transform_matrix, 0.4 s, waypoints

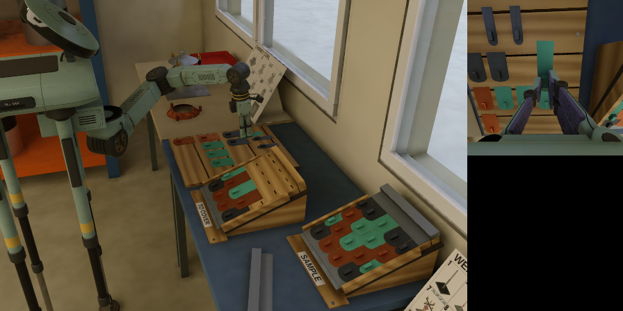R 747 -14 126, 12 0 -99, -9 -100 -1, 11. Base. Camera 169 -1491 942, 29 81 -50, 94 -34 0
matrix: 0.989 -0.092 0.117 0.747 -0.092 -0.996 -0.005 -0.014 0.117 -0.006 -0.993 0.126; gripper: 0.011
base: 0.000 0.000 0.000

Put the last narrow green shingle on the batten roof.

matrix: 0.975 -0.082 0.205 0.679 -0.080 -0.997 -0.017 -0.150 0.206 0.000 -0.979 0.153; gripper: 0.000
